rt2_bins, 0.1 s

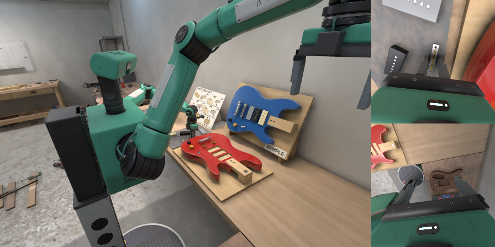R 387 -568 543, 0 0 -100, 0 -100 0, 110. L 560 263 14, 0 0 -100, -15 -99 0, 25. Base. Camera -19 -737 655, 42 81 -41, 87 -49 -6

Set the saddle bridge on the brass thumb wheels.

0 128 128 128 128 128 128 0 128 128 128 128 128 128 254 128 128 128
